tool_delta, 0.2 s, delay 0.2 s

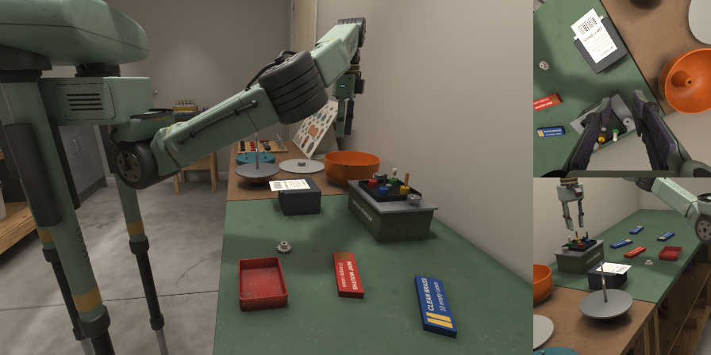R 213 143 775, -1 100 1, 45 0 89, 34. Base. Camera 382, -1 35 94, 100 2 0

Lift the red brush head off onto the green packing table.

R419462526500499519500
